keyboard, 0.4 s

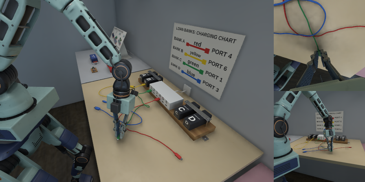R -87 474 376, -11 98 -19, 91 2 -40, 11. Base. Camera 1368, -1 56 83, 100 3 0

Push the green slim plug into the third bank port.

> d11 r21 s35 i5 q25 j1 x11
